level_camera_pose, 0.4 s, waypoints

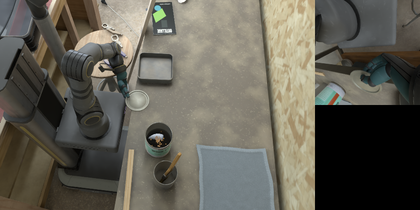R -100 1014 557, 45 0 -89, 0 100 0, 10, tips 14 29 102, 18 50 104, 4 53 104. Camera 1015, 3 89 46, 100 -3 0
R475753389545500411500600500010t500500500i500500500m500500500

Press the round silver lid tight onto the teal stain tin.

R475753389545500411500600500018t499495502i500505501m500502501
